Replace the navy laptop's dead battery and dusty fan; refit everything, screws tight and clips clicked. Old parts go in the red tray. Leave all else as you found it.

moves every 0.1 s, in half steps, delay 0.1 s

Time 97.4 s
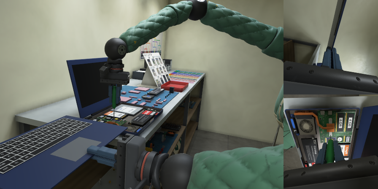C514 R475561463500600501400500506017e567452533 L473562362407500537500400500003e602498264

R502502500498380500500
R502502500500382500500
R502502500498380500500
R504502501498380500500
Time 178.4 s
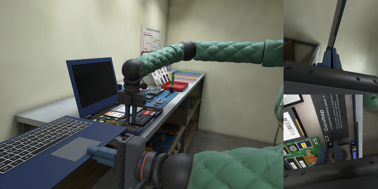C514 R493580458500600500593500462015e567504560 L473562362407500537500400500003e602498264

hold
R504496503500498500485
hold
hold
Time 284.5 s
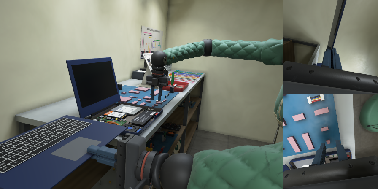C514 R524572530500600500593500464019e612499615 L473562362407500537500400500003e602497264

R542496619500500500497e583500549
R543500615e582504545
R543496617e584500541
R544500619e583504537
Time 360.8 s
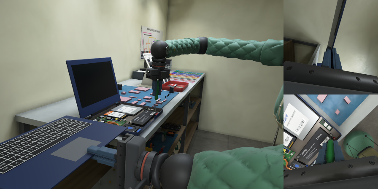C514 R522560505500600500578500563017e599496605 L473562362407500537500400500003e602499264

R502498500500384500500
R504498501500386500500e491508492
R504498501500388500500
R502496500500388500500
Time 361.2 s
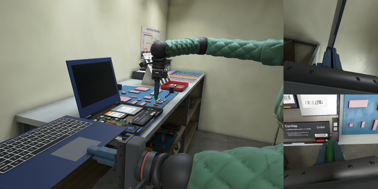C514 R522560504500600500508500600017e599497605 L473562362407500537500400500003e602498264

R504500499500388500500
R502498498500410500500e490502490
R504504501500448500500 Le491512503
R502506502500504500500
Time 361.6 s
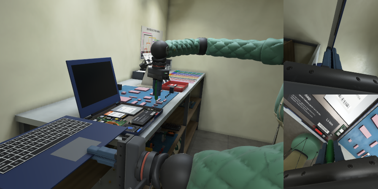C514 R522560504500600500437500578017e598497604 L473562362407500537500400500003e601497264

R504504503500560500500e495506495
R502502500500598500500
R502502500500612500500
R502502502500614500500
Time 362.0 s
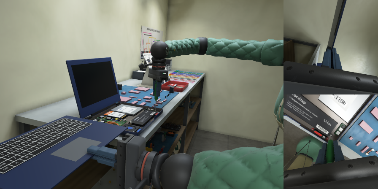C514 R522561504500600500464500593017e598497604 L473562362407500537500400500003e602499264

R504502503498614502500e495504495
R504502503500616502500
R504502501500616502500
R502502500500616500500
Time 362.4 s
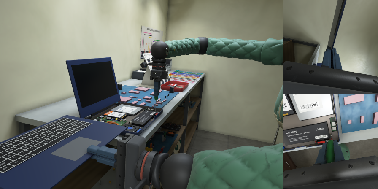C514 R522561505500600500542500591017e599496605 L473562362407500537500400500003e602498264

R504502501498612500500e495504495
R504502501498612502500
R504502501500614502500
R504502501500614500500
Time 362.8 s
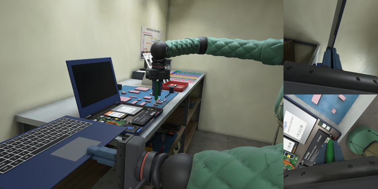C514 R522561505500600500595500532017e599496605 L473562362407500537500400500003e602498264

R504502501498614500500e495504495
R504502501498614502500
R504502501500616502500
R504500499500614500500
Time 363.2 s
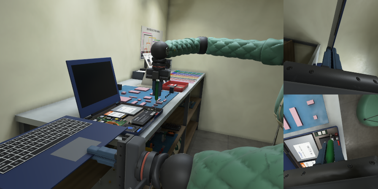C514 R522561505500600500588500453017e599496605 L473562362407500537500400500003e602498264

R502500500500614500500e490504490
R502500500498614500500
R504500501500614500500
R504500499500614502500e495502495
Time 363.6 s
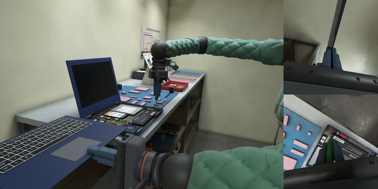C514 R522561505501600500527500404017e599496605 L473562362407500537500400500003e602498264

R502500498500616500500 Le487504506
R502500500500612500500
R502500500500614500500
R502500500500614500500
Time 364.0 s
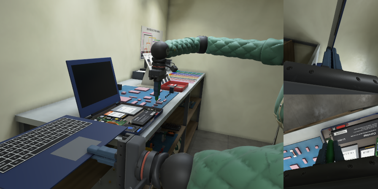C514 R522561504500600500449501414017e599494604 L473562362407500537500400500003e602498264

R502500500500614500500
R502500500500612500500
R502500500500614502500e495500495
R502500500498610500500
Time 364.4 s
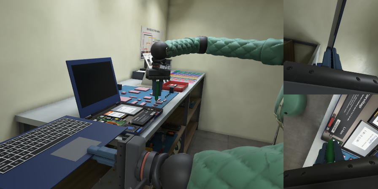C514 R522561504500600501403500477017e598495604 L473562362407500537500400500003e602498264

R502500500498576500500
R502500500500536500500
hold
hold
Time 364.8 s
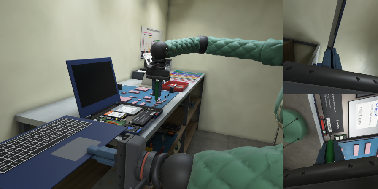C514 R522561504500600500405500531017e598494604 L473562362407500537500400500003e602498264

R504496501
R504492501500492502500
R504492501500454500500
R504494501500414500500
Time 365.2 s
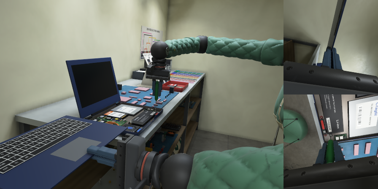C514 R522561504500600500405500531017e599494604 L473562362407500537500400500003e602498264

R504496501500392500500
R504496501500388500500e491506492
R504496503500388500500
R502496502500390500500
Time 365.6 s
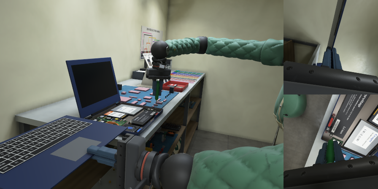C514 R522560504500600500408500461017e599495604 L473562362407500537500400500003e602498264

R504498503500390500500
R502496500500386500500e495502495
R504498503498386500500
R502496502500388500500
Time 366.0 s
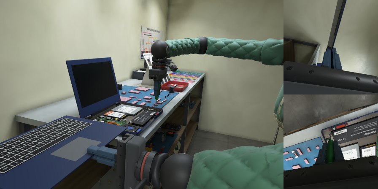C514 R522560504500600501464501407017e599496604 L473562362407500537500400500003e602498264

R502494502500386500500
R504498501500390500500e491506492
R504500503498390500500
R502498502498386500500
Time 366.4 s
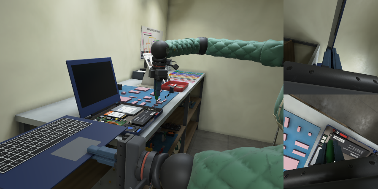C514 R522560504500600501542500409017e599496605 L473562362407500537500400500003e602499264

R502498502500386500500e491506492
R500496500500386502500 Le489508502
R502496500500388502500
R504500503500388500500e495508495
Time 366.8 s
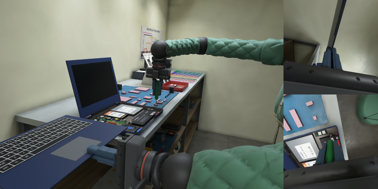C514 R522560505500600500595500469017e599497605 L473562362407500537500400500003e602498264

R500494502500386500500
R500498500500388500500
R502496500500386500500
R502498500500394500500e490502490
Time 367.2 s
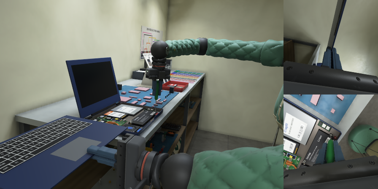C514 R522560505500600500588500547017e599498605 L473562362407500537500400500003e603499264

R502504500500432500500
R502508500
R504508501500496500500
hold
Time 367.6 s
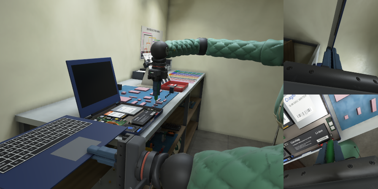C514 R521561505500600500555500584017e599498605 L473562362407500537500400500003e602498264

hold
R502506500500546500500
R504508501500590500500
R504508501500612502500
